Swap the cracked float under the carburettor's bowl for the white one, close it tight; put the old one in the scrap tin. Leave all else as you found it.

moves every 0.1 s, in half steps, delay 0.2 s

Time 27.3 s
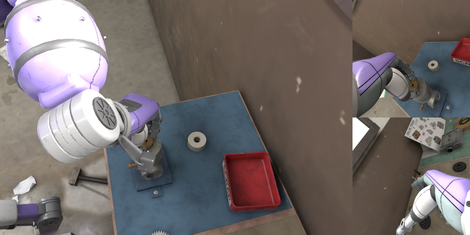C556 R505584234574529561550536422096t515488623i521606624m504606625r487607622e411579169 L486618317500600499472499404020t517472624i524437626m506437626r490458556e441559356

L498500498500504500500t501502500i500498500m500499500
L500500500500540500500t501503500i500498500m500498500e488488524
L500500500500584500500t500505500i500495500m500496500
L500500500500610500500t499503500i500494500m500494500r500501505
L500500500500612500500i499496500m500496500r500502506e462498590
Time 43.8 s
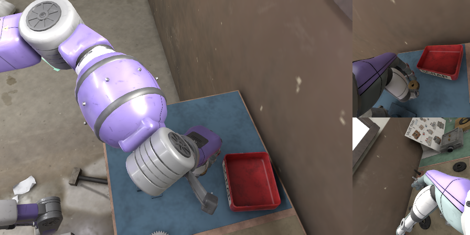C556 R505584234574529561550536422096t515488623i521606624m504606625r487607622e411579169 L515638310499600500440500420019t516472624i524438626m506438625r489457556e451587348

L500526500
L500520502t500487497i499509498m500505498
L500510500t500496499i500503499m500502499
Lt500501500i500499500m500499500
Li499498500m500499500
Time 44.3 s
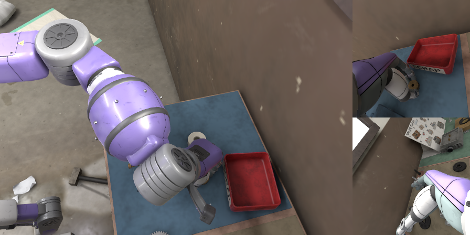C556 R505584234574529561550536422096t515488623i521606624m504606625r487607622e411579169 L515647310500600500438500421020t515473624i524438626m506438625r489457556e451593348

Lt500501500i499498500m500498500
Lt500502500i500498500m500498500
Lt500505500i500493500m500494500r500501502
Lt500509500i500489499m500489500r500501505
Lt500506500
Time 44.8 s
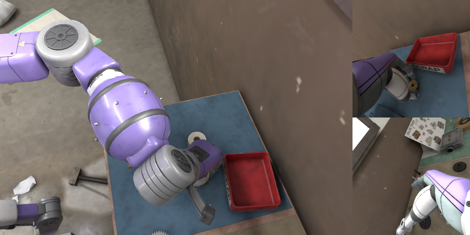C556 R505584234574529561550536422096t515488623i521606624m504606625r487607622e411579169 L515647310500600500438500421026t515475624i524434626m506435625r489457556e451593348

L500492500i500495500r501501505
L500476500498500500500i500499500r501501505
L500458502496502496500
L498444502488508490500r500501503
L492434506480514486500t500504500i500496500m500496500
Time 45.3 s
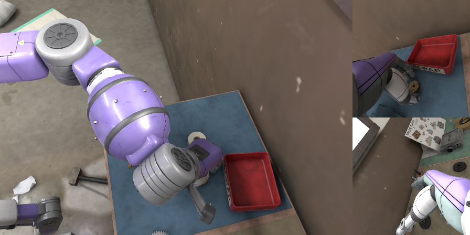C556 R505584234574529561550536422096t515488623i521606624m504606625r487607622e411579169 L515644310500600500438500421043t515482624i524424625m506425625r490459564e451591349

L480426514476516484500t500509500i500490500m500490500
L468422522476518482500t500514500i500486500m500486500e468474592
L458416526474518480500t500513500i500488500m500488500e458472598
L452422528474518482500
L452434528474518482500
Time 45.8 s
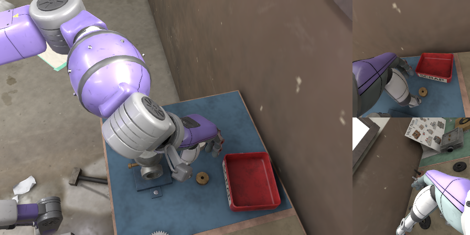C556 R505584234574529561550536422096t515488623i521606624m504606625r487607622e411579169 L511625312514597480428496431065t515493625i524413625m506413625r490460566e444584370

L452452528474518482500
L450470530474518482500
L446484534474518480500
L442500536474518480500
L440512536474518482500e406542576
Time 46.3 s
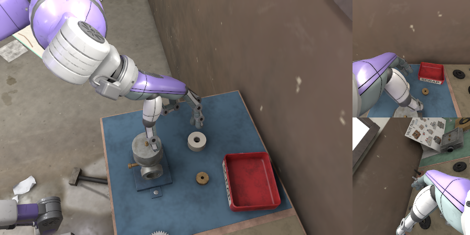C556 R505584234574529561551536422096t515488623i521606624m504606625r487607622e411579169 L499611318524587458418495443075t515499624i524409625m506409625r490460566e432586389

L442524534478516484500
L450528530482514486500
L460528522486510490500
L474518514490506494500
L488510506
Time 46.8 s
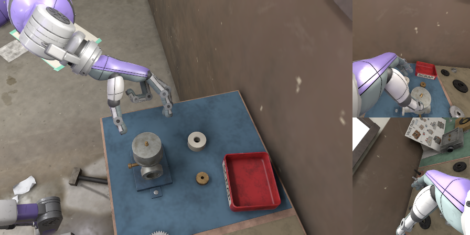C556 R505584234574529561550536422096t515488623i521606624m504606625r487607622e411579169 L484614327530571436409500458075t515499624i524409625m506409625r490460566e405599409

hold
hold
hold
hold
Lt500501500i499498500m500503500
Lt500504500i497494500m499517494
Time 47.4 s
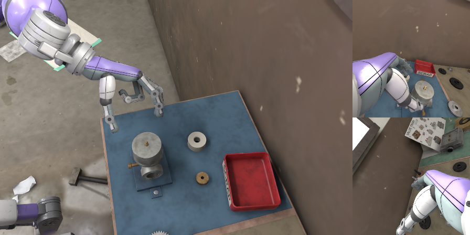C556 R505584234574529561550536422096t515488623i521606624m504606625r487607622e411579169 L481616328530568433409500459075t515499624i524409625m506409625r490460566e401601410

Lt500509500i494489500m499541475
Lt500511499i493489499m500542458
Lt500509498i495493498m501525461
Lm501508475
hold
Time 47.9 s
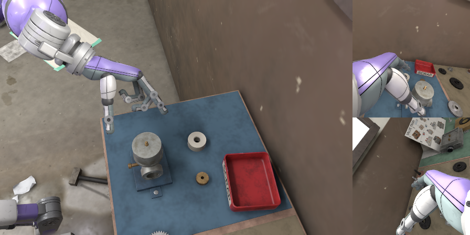C556 R505584234574529561550536422096t515488623i521606624m504606625r487607622e411579169 L481616328530568433409500459070t515509624i517396624m505453592r490460566e402600410

Lt500501500m500501495
Lm500501498
hold
hold
L506510490t500497501i499502500
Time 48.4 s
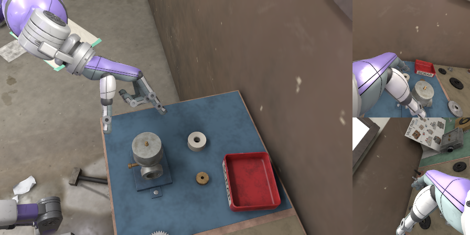C556 R505584234574529561550536422096t515488623i521606624m504606625r487607622e411579169 L481616328530568433409500459070t515513623i516399625m506456574r490460566e402600410

L512520478t500492501i499507500
L514524472t500489501i500510500
L512522474t500488500i500507499
L512522476t500496501i500499500
L512518478t500490501i500506501m500500498r500500499
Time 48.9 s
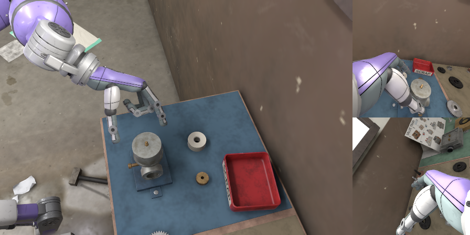C556 R505584234574529561550536422096t515488623i521606624m504606625r487607622e411579169 L483620323530568433409500459055t515503624i515409626m506457574r490460566e406603408

L510516480t500495500i500504500m500499500r500500501
L506514482t500499499i500501499m500500501
L504508488t500500499i500500499m500500501r500500501
Lt500497500i500503500
L500500500t500495500i500505500
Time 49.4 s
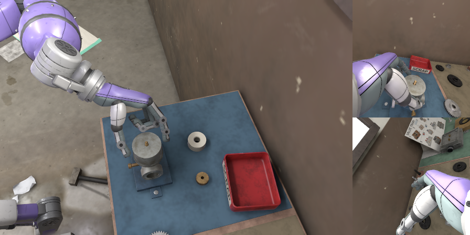C556 R505584234574529561550536422096t515488623i521606624m504606625r487607622e411579169 L486624318530568433409500459047t515496624i515411625m506456575r490460566e412607404

Lt500495500i500505500
Lt500496500i500504500
Lt500496500i500505500
Lt500496500i500505500
Lt500499500i500502500
Lt501492499i501508499m500500498r500500498
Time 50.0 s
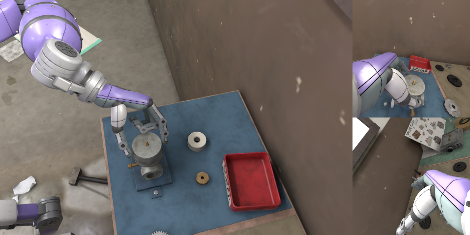C556 R505584234574529561550536422096t515488623i521606624m504606625r487607622e411579169 L486624318530568433409500459037t515489624i515419626m506456574r490460566e412607404

Lt501485498i502515498m500500497r500500497
Lt501483498i502517498m500500497r500500497
Lt501481498i501518497m500500497r500500497
L500496500m500500497r500500497
L500480500i501518497m500500497r500500497
L500460500m500500497r500500497e506470502
L500442500500498500500
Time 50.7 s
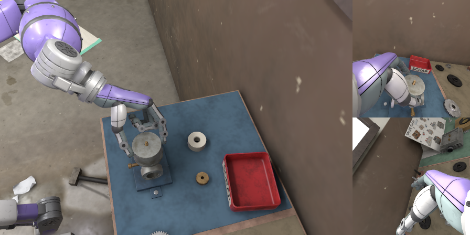C556 R505584234574529561550536422096t515488623i521606624m504606625r487607622e411579169 L486624318530568433409500459035t515488624i515421625m506456570r490460562e412607404

L498434508500496500500m500500497r500499497
L488440536500494500500
L478460568500492500500m500500497r500499498
L474500582500490500500
L476542580500490500500m500499498r500499499e410514536
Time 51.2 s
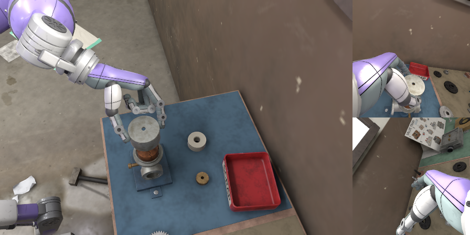C556 R505584234574529561550536422096t515488623i521606624m504606625r487607622e411579169 L485610321532568434410500457035t515488624i515421625m506456565r490459557e412599406

L480572568500492500500e412520528
L482584554500494500500
L484592546500494500500
L486588538500494502500
L492576528500494502500
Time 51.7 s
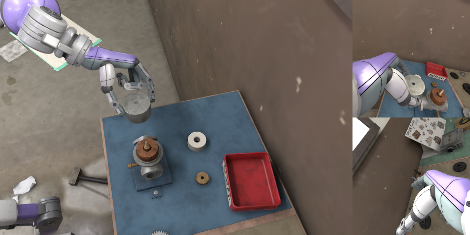C556 R505584234574529561550536422096t515488623i521606624m504606625r487607622e411579169 L479624341537568437414500449035t515488624i515421625m506455563r490458556e387603414

L496566518
L498550508500498500500
L498534502
L500524500
L500516498t500486498i501514498r500499500
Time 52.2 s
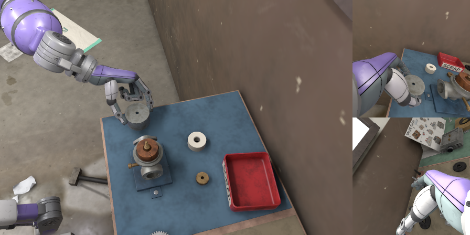C556 R505584234574529561550536422096t515488623i521606624m504606625r487607622e411579169 L477640347539568438415500447035t515488624i515421625m506455563r490458556e382608414

L500510498t500495500i500505500r500499500
Lt500501500i500499500r500501500
L500500502500498500500t500501500r500501500
Lt500501500i500498500
L500500500t500502500i500498500
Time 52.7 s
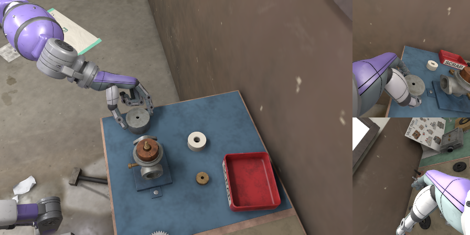C556 R505584234574529561550536422096t515488623i521606624m504606625r487607622e411579169 L477644346539568438416500446038t515489624i515419625m506455563r490458556e382610414

Lt500505500i500494500m500500502r500500502
Lt500509500i500490500m500501506r500501505
Lt500507500r500501505
Lm500500506r500501506
L498496506t500501500m500500506r500501505
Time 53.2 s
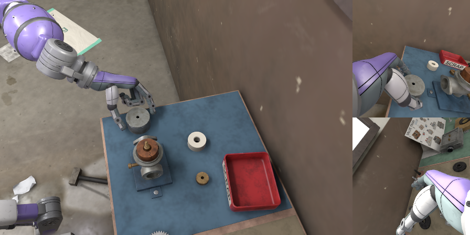C556 R505584234574529561550536422096t515488623i521606624m504606625r487607622e411579169 L477644347540568438416500446050t515498624i515409625m506456568r490459560e382610414

L490486516r500501504
L482476526502502500500
L478470536508504502500m500500501
L484462524512504506500
L498452490518506512500e528476504
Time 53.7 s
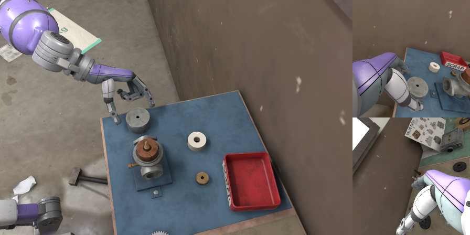C556 R505584234574529561550536422096t515488623i521606624m504606625r487607622e411579169 L474640352538570440415501447052t515499624i515408625m506456574r490460566e376605415

L512446458524510514500t500495500i500505500
L524444434524510512500
L530444422522510512500i500505500
L532446418522508512500t500496500i500505500
L530448420522508512500t500496500e630458446
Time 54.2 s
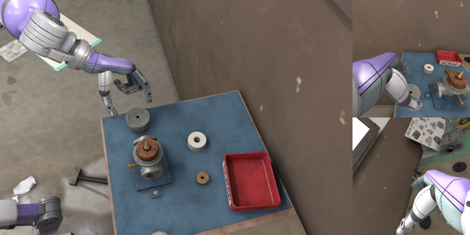C556 R505584234574529561550536422096t515488623i521606624m504606625r487607622e411579169 L477627341526583452412501453045t515494624i515413625m506456574r490460566e396601412

L526456430520508510500t500498500e604452446
L522464444516506508500t500493500i501507500m500500499r500500499
L516474460512504506500t500501500i500501500m500500501r500500501
L510482474508502504500t500499500i500499500
L504492488t500501500m500500501r500500501
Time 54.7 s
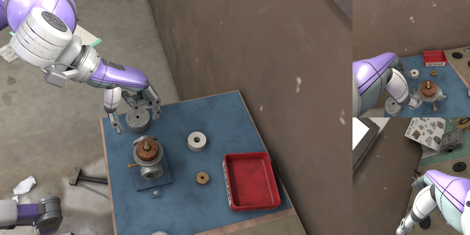C556 R505584234574529561550536422096t515488623i521606624m504606625r487607622e411579169 L482617326517592464409500459036t515489624i515420625m506456574r490460565e419592401

hold
hold
L504514492t500499500i500502500
L508528484t500494500i500506500m500500498r500500499
L508534480t500498500i500501500m500500499r500499500
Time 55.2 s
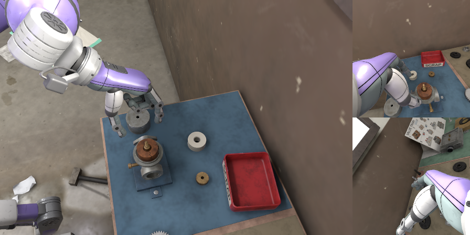C556 R505584234574529561550536422096t515488623i521606624m504606625r487607622e411579169 L483615324515593466409500459038t515489625i515417625m506456575r490460566e424589397

L508532482r500499500
L508528484m500500501r500500501
L506528486t500498500i500503500
L506522488t500496500i500505500
L504520488t500495500i500505500r500500499
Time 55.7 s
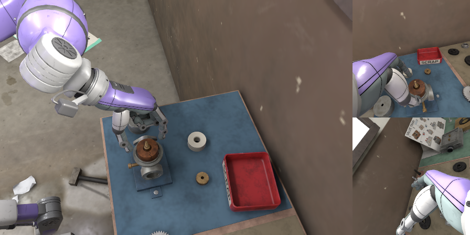C556 R505584234574529561550536422096t515488623i521606624m504606625r487607622e411579169 L486624318515593466409500459034t515487625i515419625m506456574r490460567e428594394

L502512492t500495500i500505500
Lt500496500i500505500
Lt500496500i500505500
Lt500500499i500501500
Lt500495499i501505499m500500499
Lt500491498i501509498m500500497r500500497
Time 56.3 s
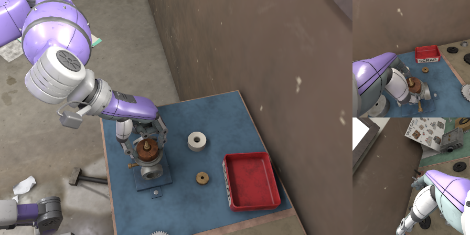C556 R505584234574529561550536422096t515488623i521606624m504606625r487607622e411579169 L486627317515593466409500459025t515481625i515426626m506456574r490460566e429596393

Lt501488498i501511498
Lm500500497r500500497
L500498500t501488498i501511498m500500497r500500497
L500482500m500500497e498484504
L500462500m500500497r500500497
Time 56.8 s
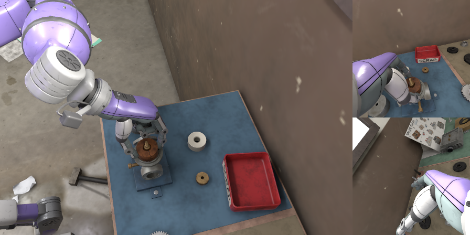C556 R505584234574529561550536422096t515488623i521606624m504606625r487607622e411579169 L486627317515593466409500459024t515480624i515427625m506456571r490460562e429596393

L500450500
L502448500500498500500m500500497r500499497
L516454496500490500500
L536466492500480500500m500500497r500499498
L564494484500476500500e538484454
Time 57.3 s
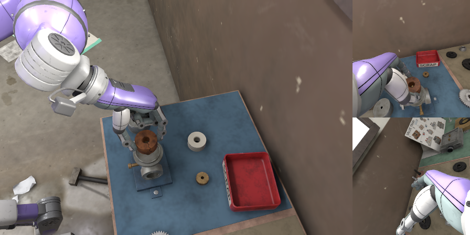C556 R505584234574529561550536422096t515488623i521606624m504606625r487607622e411579169 L487616317516593466409500458024t515480624i515427625m506456566r490459558e431589391

L584520480500478500500m500499498r500499499
L594532480500478500500
L594536480500476498500
L594538480500476498500
L594538480500476498500e536510426
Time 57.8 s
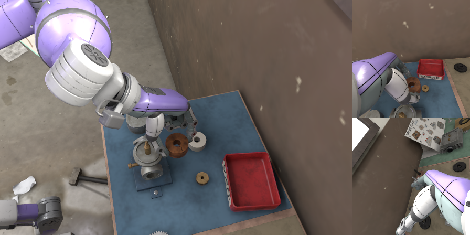C556 R505584234574529561550536422096t515488623i521606624m504606625r487607622e411579169 L506618313522593470420499440024t515480624i515427625m506455563r490458556e442589376

L594538480500476498500e534506418
L592536478500476498500
L584534480500478498500
L574530484500482498500
L556522490502486498500
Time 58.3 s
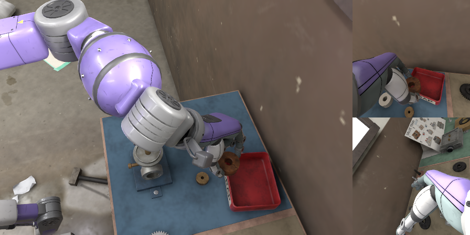C556 R505584234574529561550536422096t515488623i521606624m504606625r487607622e411579169 L531627308527593475435499424024t515480624i515427625m506455563r490458556e450592353

L540516492502490498500
L522510494
L508504498500498498500
hold
hold
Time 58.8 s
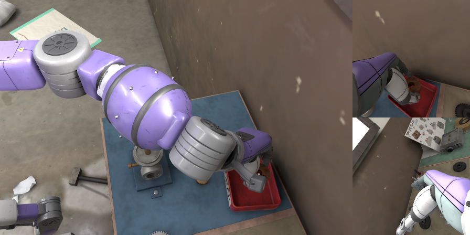C556 R505584234574529561550536422096t515488623i521606624m504606625r487607622e411579169 L542632305530593479442500419024t515480624i515427625m506455563r490458556e452593341

hold
L500520500
L498538502
L498548502
L498548502
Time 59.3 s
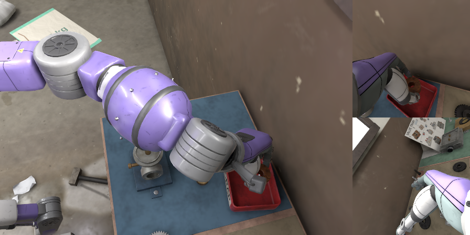C556 R505584234574529561550536422096t515488623i521606624m504606625r487607622e411579169 L542634306530593478442500419024t515480624i515427625m506455563r490458556e452596341

L500538502
L500528502
L500520500e500502500
L500518500t501492499i501508499
L500508500t500497500i500503500
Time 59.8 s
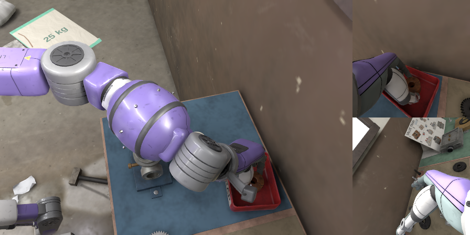C556 R505584234574529561550536422096t515488623i521606624m504606625r487607622e411579169 L542643306531593478442500419024t515480624i515427625m506455563r490458556e452600342

Lt500501500i500499500
Lt500501500i500499500
L500500500t500502500i500498500
L500500500500498500500t500502500i500498500
Lt500504500i500497500
Lt500503500i500497500m500501503r500501502
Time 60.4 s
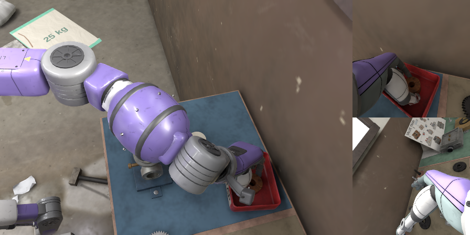C556 R505584234574529561550536422096t515488623i521606624m504606625r487607622e411579169 L542646306531593479442500418027t515482624i515425625m506455563r490458556e452600342

Lm500500506r500501505
L500496500i500498500m500500506r500502506
L500480500m500500506r500501506
L500462500m500501505r500501505
L500450500498502500500m500501504
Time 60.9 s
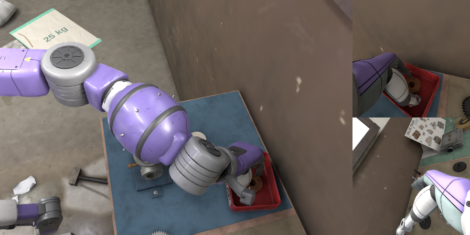C556 R505584234574529561550536422096t515488623i521606624m504606625r487607622e411579169 L542645306531593479443500418032t515485624i515421625m506456569r490459562e452600342

L496444504496504498500
L478444524494508492500
L456446546490510488500t500503500i500497500
L438460564488510488500t500504500i500496500e464494636
L426472574488512488500e452498636
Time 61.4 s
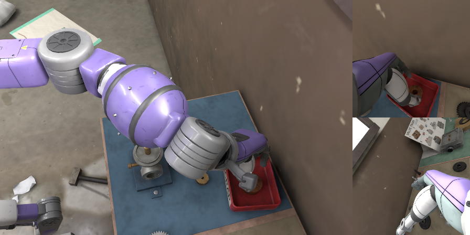C556 R505584234574529561550536422096t515488623i521606624m504606625r487607622e411579169 L540633307533591475440500420032t515485624i515421625m506457574r490460566e451595348

L422484578488512488500e438510632
L420496578486512488500e424522626
L422518578486514486500e410534620
L428534572486514486500e402540606
L438548560488512488500e408542582
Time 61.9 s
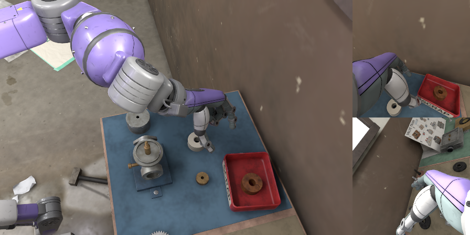C556 R505584234574529561551536422096t515488623i521606624m504606625r487607622e411579169 L519626328541582461432499427037t515489624i515417625m506457574r490460566e432598389

L450552548490510490500
L466546532492508494500
L478536522494506496500
L490518510
hold
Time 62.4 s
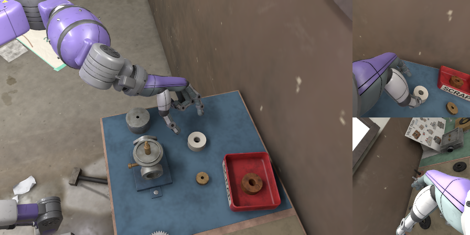C556 R505584234574529561550536422096t515488623i521606624m504606625r487607622e411579169 L507636340545574450425500433038t515489624i515417625m506457574r490460566e416607403

L500502500
hold
hold
hold
L508508490t500496500i500503500
L516518482t501492500i501507500m500500499r500500499
